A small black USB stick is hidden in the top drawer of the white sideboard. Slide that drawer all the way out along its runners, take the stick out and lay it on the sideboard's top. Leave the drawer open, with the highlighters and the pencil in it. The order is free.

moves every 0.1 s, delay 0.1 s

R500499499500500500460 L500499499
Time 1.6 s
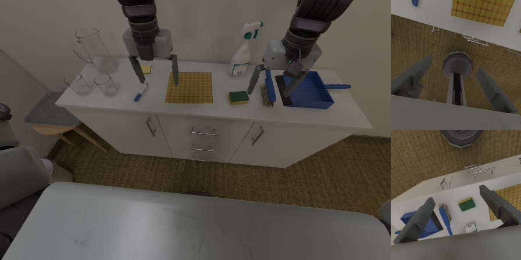C559 R558581333500600500401500510104e598498288 L470578344500600500599500490104e421497309

R498506500500499503460
R494515502500499507460e509511502
R489530505500498514460e519525504
R483543507501498520460e530541504
R479555508502501525460e537557503 L500500499
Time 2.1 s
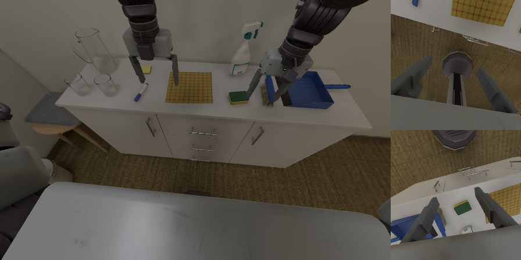C559 R554591335483599500402483508073e605508289 L470578344500600500599500490104e421497309

R475559508503504527465
R472560507504507528500
R471559505505510528500
R470558504505514527500e524570488
R470557503504518526500e517569486
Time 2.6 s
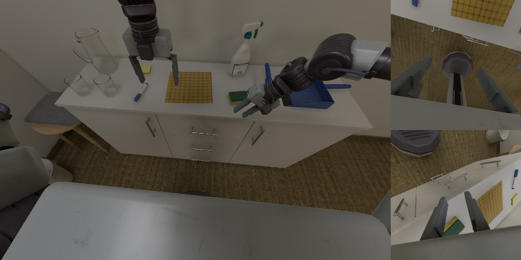C559 R538624339439578513424438519038e620541287 L470578344500600500599500490104e421497309

R470556502504521525500e511570485
R472554502503523524500e505572483
R474552501502525523500e498572483
R475548500501526522500e491570483
R477547498501527521500e484571482
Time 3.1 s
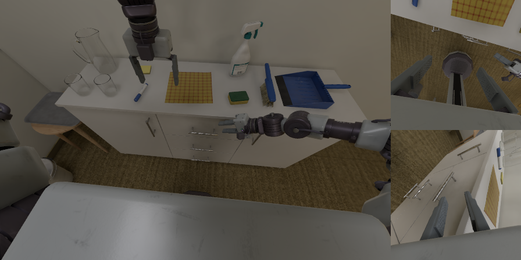C559 R526648340425553539461416538038e621575279 L470578344500600500599500490104e421497309

R479545497500528520500e477572480
R482542497499527517500e472568479
R485535498499524515500e469559480
R488527504500517510500
R489521513500509505500
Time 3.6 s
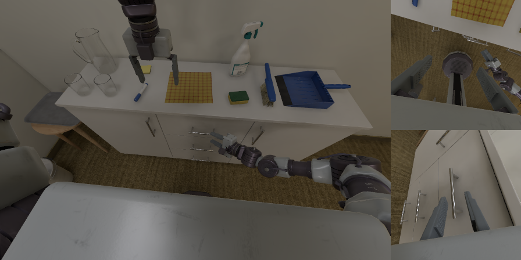C559 R518668341435534568504412547038e609604271 L470578345500600500599500490104e421497310

R490515522
R490513525500501500462
R491512523e480512508
R492510520e482512503
R495507513500500500500e487510499
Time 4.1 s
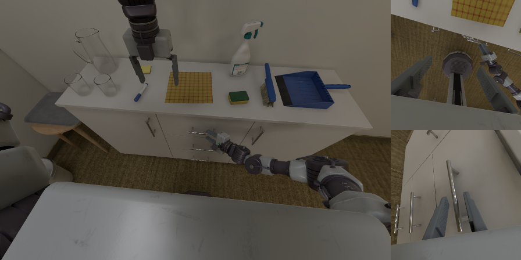C559 R514675351436533569505412547026e599610274 L470578344500600500599500490104e421497309

Re493506498
hold
R500498501
hold
hold
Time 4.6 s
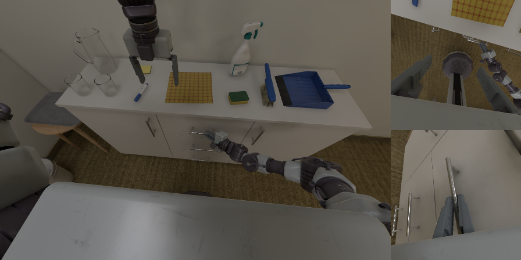C559 R513676353436533569505412547012e598612273 L470579345500600500599500490104e421497310

R500498499
R499498491
R498498480
R496498464
R495498448
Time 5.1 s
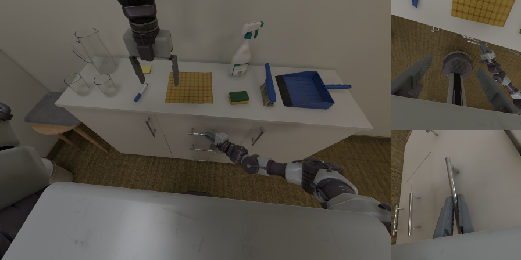C559 R513676347436533570505412547012e600613269 L470579344500600500599500490104e421497308

R493499438
R493499437
R493499439
R493499440
R493499440
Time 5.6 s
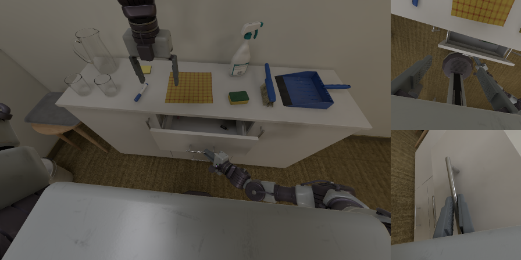C559 R510676319437533570505412547012e604617252 L470579344500600500599500490104e421497309

R493499439 L500499498
R493499438
R493499438
R493499440
R493500444
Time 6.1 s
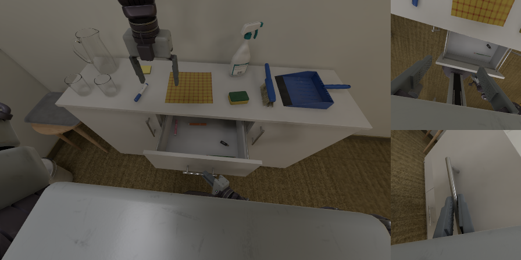C559 R506676287436533570505412547012e604620234 L470578344500600500599500490104e421497310

R494500452
R495500462
R496500473
R497500482
R498500486
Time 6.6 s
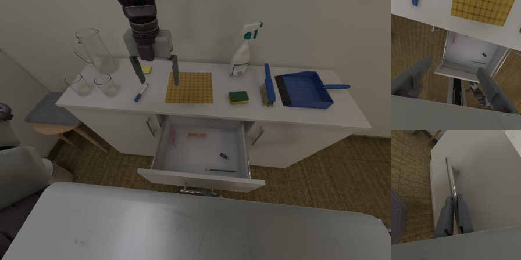C559 R505676273436533569505412547012e603621224 L470579345500600500599500490104e421497310

R498500488
R498500491
hold
hold
hold
R500499499500500500500
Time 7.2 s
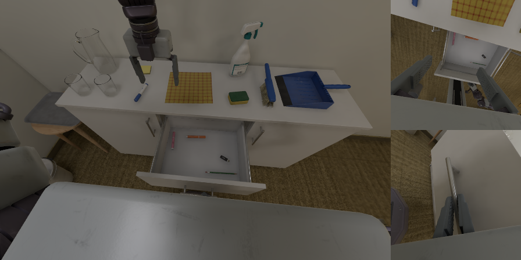C559 R504676271436533569505412547012e603621222 L470579345500600500599500490104e421497310

hold
hold
hold
hold
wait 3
R499500497500500500529 L505508498500504499460e504501502
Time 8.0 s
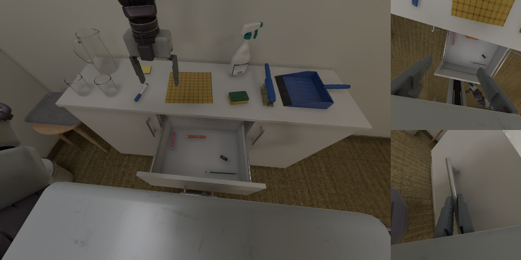C559 R505676271436533569505412547012e603621223 L470579345500600500599500490104e421497310

R499500495 L511518497499510499460e508502505
R499500496 L520531496498517498460e513510512
L527541495497522497460e516521520
L531550493497526496460e518531525
R500500501 L534553492497528496460
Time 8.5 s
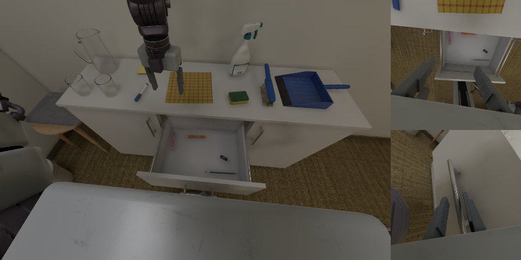C559 R504676271436533569505412547041e603621222 L479593343502600496594496465078e428504317

L534554490498529495460
R501499499 L535554489498529494500
R505497492 L534554489499528494500
R509494484 L534555489500528494500e529537516
R511493477 L535555488501527493500e530536513
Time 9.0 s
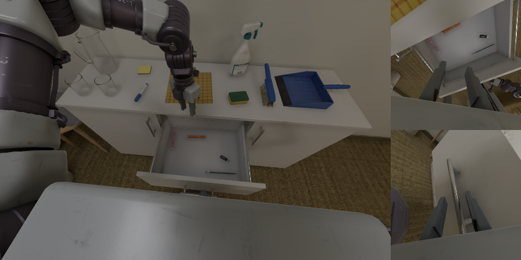C559 R506675269436533569505412547041e604620220 L496620338507599489565487425034e441522327

R510493473 L534554487501526493500e531536510
R508494471 L534553487501526492500
R507495471 L533553486502526492500
R506496475 L533554486503526492500
R505497480 L534554486504525492500
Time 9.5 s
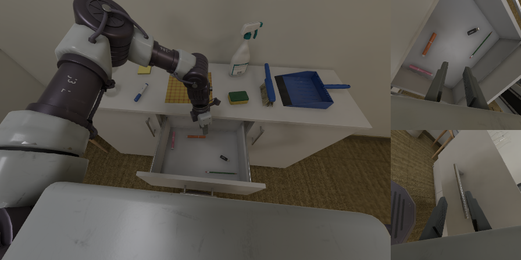C559 R510672256436533569505412547041e607616213 L513648332513598486523483404034e457542331

R502497488 L534554485505524492500
L534553485505524492500e528548492
L534553484506523492500e525555489
L533552484506522492500e522556485
R499500499 L529547485506520493500e518552482
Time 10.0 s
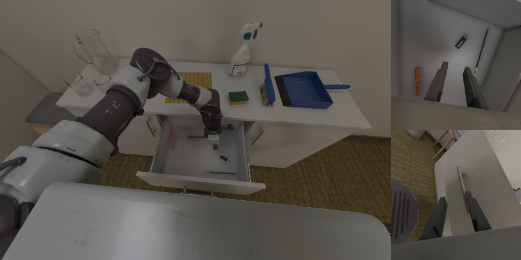C559 R511672252436533569505412547041e607615211 L530675324520597486480490403034e471567326

L526540487506517494500e517545481
L518530490506512495500e512533485
L512520493505508496500e507523489
L506510497503504498500
hold
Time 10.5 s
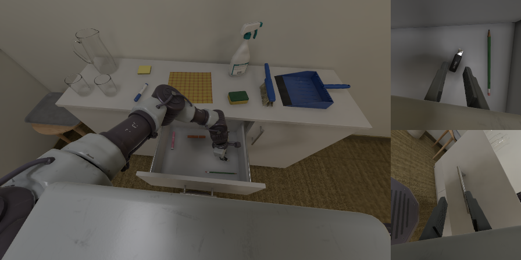C559 R511672252436533569505412547041e607615211 L541691319525596488457500410034e476583320

hold
L499499500500500500500
hold
hold
hold
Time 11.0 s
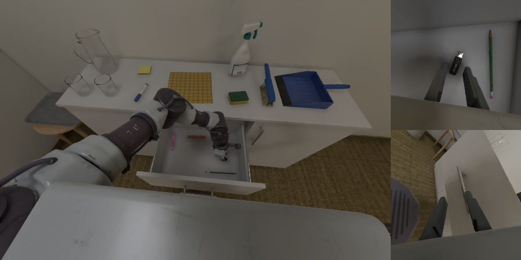C559 R511672252436533569505412547041e607615211 L541692319525596488457500410034e476583319

hold
R499499499 L498498499
hold
hold
R499500499
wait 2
L500500499
L501502498
L502504498e502508496
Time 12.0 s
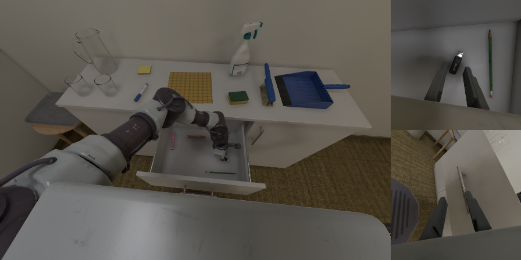C559 R511672252436533569505412547041e607615211 L541692319525596488457500410034e476583319

L502504498e501510495
L501504499
L501504499
L501505499500500500500
L501505498
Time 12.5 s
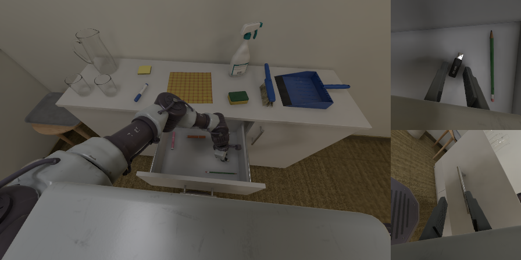C559 R511672252436533569505412547041e607615211 L542694318525596488457500410034e477586317

L500505499
L500504499
L500504499
L500504499
L500505499
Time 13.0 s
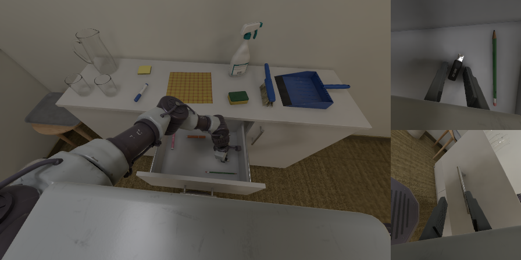C559 R511672252436533569505412547041e607615211 L543697318525596488457500410034e479588316

L499499499
hold
hold
hold
hold
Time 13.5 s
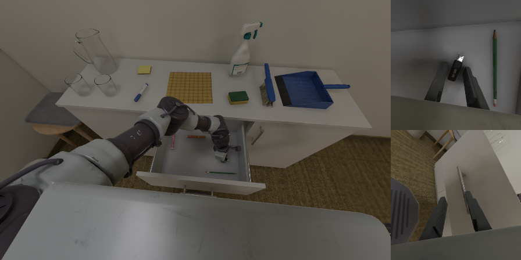C559 R511672252436533569505412547041e607615211 L542697318525596488457500410034e478588316

hold
L500500500500500500491
L500500500500500500466
L500501500
hold
hold
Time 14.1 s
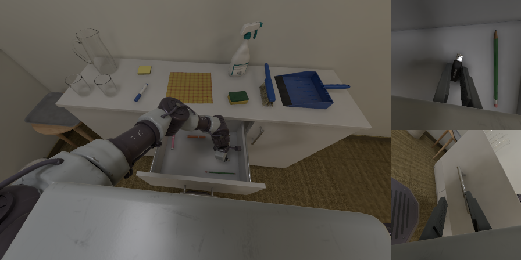C559 R511672252436533569505412547041e607615211 L543698318525596488457500410018e479589316

L499500499
hold
hold
L498490500
L497479501
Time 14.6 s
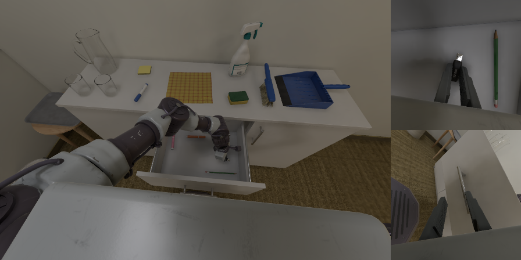C559 R511672252436533569505412547041e607615211 L542697318525596488457500410017e478588316

L496465506499500500500
L495455509498499501500
L494446512498498502500
L494441513498498502500e491457517
L494438516498498502500
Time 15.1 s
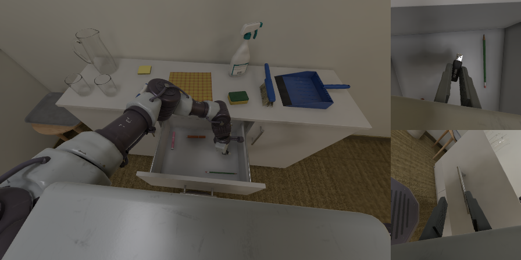C559 R511672252436533569505412547041e607615211 L540674323523596487459498409017e472573325

L495438517498497502500
L496440521498496502500
L496441525498496502500
L495444530498496501500
L495448536498495500500
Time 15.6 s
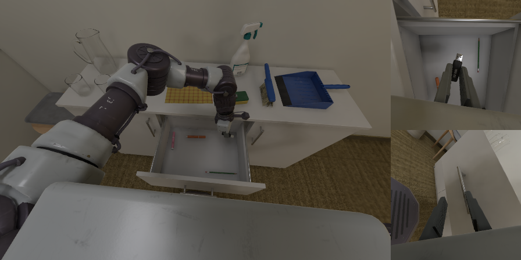C559 R511672252436533569505412547041e607615211 L538645335522597486465494407017e469552329

L494460545500493499500e503471499
L493474553502491498500
L492494553503491497500
L492509549504492497500
L493516537504494498500
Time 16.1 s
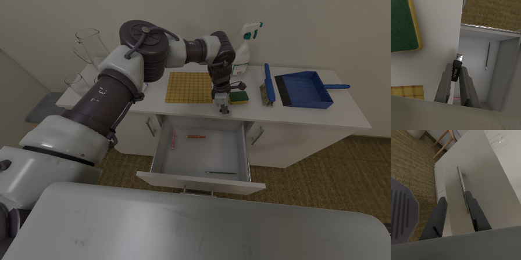C559 R511672251436533569505412547041e607615211 L535635359526596491477497403017e471546328

L495513525504495499500
L497507512
L498503504
hold
hold
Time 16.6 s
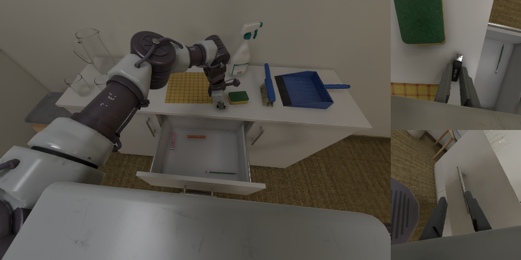C559 R511672251436533569505412547041e607615211 L534639366528596495482500402017e473550327

hold
hold
L499499498
hold
L499499498
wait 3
L499500499
L499503499
L499505499
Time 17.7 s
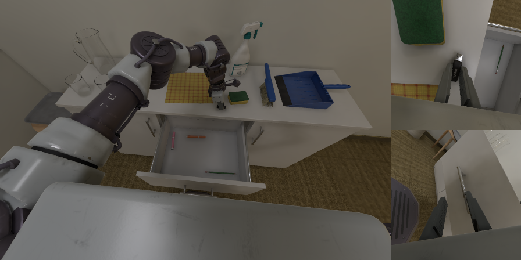C559 R511672251436533569505412547041e607615211 L535640366528596495482500402017e473550327

L499505499
L499505499
L499505499
L499499499
hold
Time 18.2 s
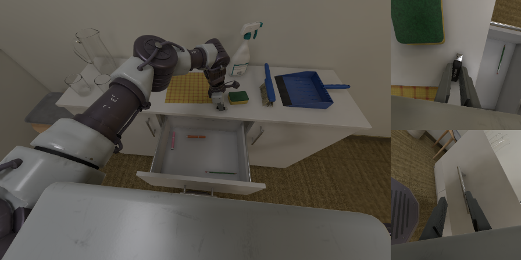C559 R511672251436533569505412547041e607615211 L535641366527596495481500402017e474551327

hold
hold
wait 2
L498499498500500500513
L498498498
hold
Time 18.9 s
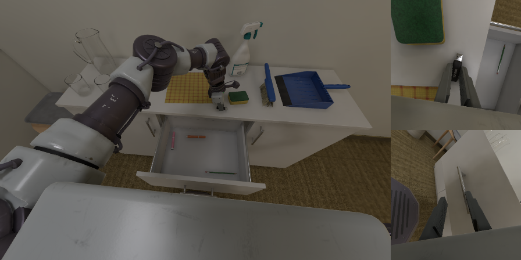C559 R511672251436533569505412547041e607615211 L534641366527596495482500402019e473551327

hold
hold
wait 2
L498491499500500500506
L496483497
L494474490
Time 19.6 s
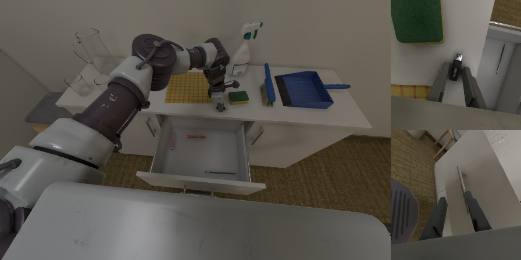C559 R511672251436533569505412547041e607615211 L534639366527596495482500402032e472549328

L493470480500500500535
L494468469
L494468462
L495470462
L495474466
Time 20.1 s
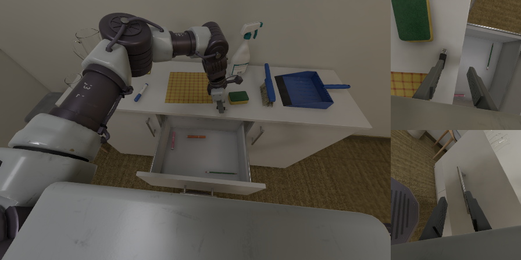C559 R511672251436533569505412547041e607615211 L532625353527596496482501402062e458540330

L496480474
L497487482e494489499
L498493490e498492499
Le499498500
hold
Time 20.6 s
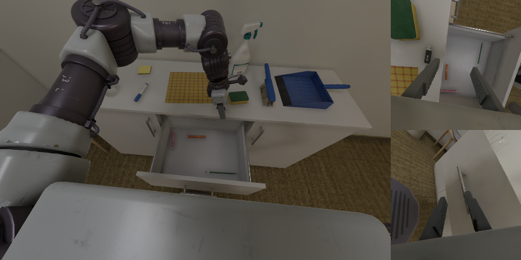C559 R511672252436533569505412547041e607615211 L530617344527596495482500402070e454535330

hold
hold
hold
hold
hold
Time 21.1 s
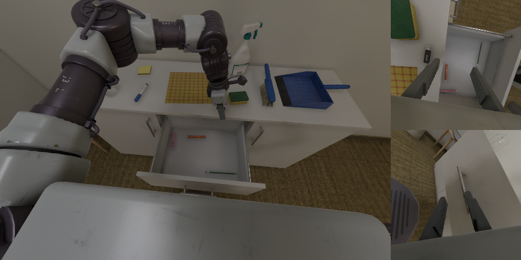C559 R511672251436533569505412547041e607615211 L530618344527596495482500402070e454536330

hold
hold
hold
hold
hold
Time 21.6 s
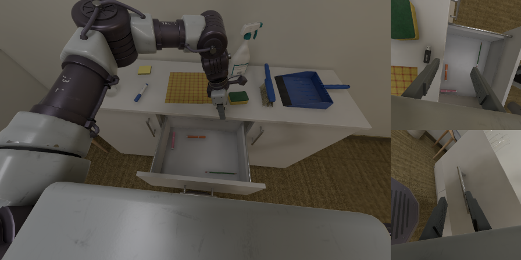C559 R511672251436533569505412547041e607615211 L530618344527596495481500402070e454536330

done
